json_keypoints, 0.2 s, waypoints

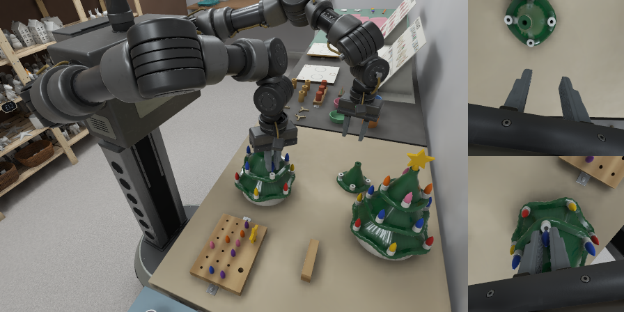R 501 -13 975, 0 -1 -100, -71 -70 0, 11. L 657 243 960, 1 1 -100, -100 9 0, 38. Base. Camera 723 -514 1460, -44 64 -63, 86 51 -8
{"right": {"points": [501.1, -12.1, 1095.4, 512.4, -1.7, 975.4, 490.1, -23.7, 975.5]}, "left": {"points": [656.5, 242.0, 1080.5, 628.2, 245.3, 960.3, 686.1, 240.0, 960.6]}, "base": [0.0, 0.0, 0.000]}

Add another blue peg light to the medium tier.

{"right": {"points": [500.5, -12.6, 1082.2, 510.8, -3.1, 962.2, 490.4, -23.1, 962.3]}, "left": {"points": [656.8, 242.0, 1080.4, 628.3, 245.1, 960.3, 686.2, 239.9, 960.5]}, "base": [0.1, 0.0, 0.000]}
